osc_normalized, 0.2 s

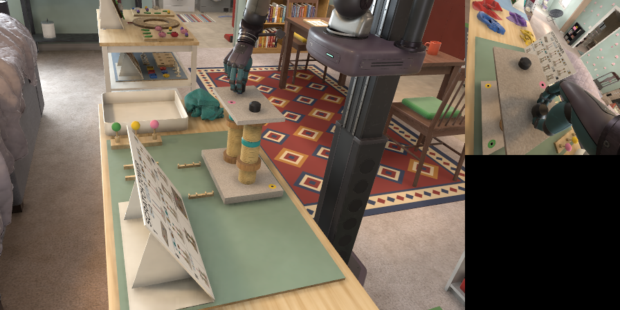R 369 -67 314, -1 0 -100, 69 73 0, 28, tips 16 23 124, 23 66 125, 6 66 125, -10 43 56, -22 42 51. Base. Camera 795 1062 773, -30 -81 -51, -95 31 8

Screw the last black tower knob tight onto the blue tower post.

[0.006, -0.007, -0.001, -0.004, -0.009, -0.662, 0.72, -0.007, 0.006, 0.000, 0.000, 0.000, 0.000, 0.000, 0.000, 0.000, 0.000, 0.000, 0.000, 0.000, 0.000, 0.000, 0.000, 0.000, 0.000]
